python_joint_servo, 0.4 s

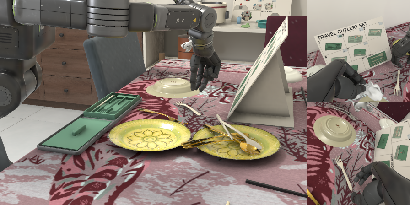R joints 93 27 -93 71 99 -65 -15, 570 -96 843, -20 -20 -96, 49 83 -27, 24, tips 15 27 124, 24 66 125, 7 66 126, -10 40 66, -22 39 60. L joints 93 50 -82 91 93 -52 31, 580 153 954, -13 -41 -90, -95 30 0, 0, tips 17 -39 125, 24 -50 126, 6 -45 125, -10 -43 56, -22 -42 51. Torso joints 227. Base. Camera 479 -1302 1197, -3 95 -32, 100 3 -1
right.servo_j([1.626, 0.463, -1.632, 1.245, 1.722, -1.136, -0.268])
right.gripper.move(0.024)
right.move_thumb(0.015, 0.027, 0.124)
right.move_index(0.024, 0.066, 0.125)
right.move_middle(0.007, 0.066, 0.126)
right.move_ring(-0.010, 0.040, 0.066)
right.move_little(-0.022, 0.039, 0.060)
left.servo_j([1.627, 0.865, -1.433, 1.589, 1.632, -0.910, 0.533])
left.gripper.move(0.000)
left.move_thumb(0.017, -0.039, 0.125)
left.move_index(0.024, -0.050, 0.126)
left.move_middle(0.006, -0.045, 0.125)
left.move_ring(-0.010, -0.043, 0.056)
left.move_little(-0.022, -0.042, 0.051)
torso.move(0.227)
base.move(0.000, 0.000, 0.000)

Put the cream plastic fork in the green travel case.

right.servo_j([1.565, 0.519, -1.559, 1.251, 1.837, -1.112, -0.640])
right.move_index(0.023, 0.067, 0.125)
right.move_little(-0.021, 0.039, 0.060)
left.move_thumb(0.016, -0.052, 0.121)
left.move_index(0.022, -0.043, 0.123)
left.move_middle(0.005, -0.042, 0.124)
left.move_little(-0.021, -0.041, 0.051)
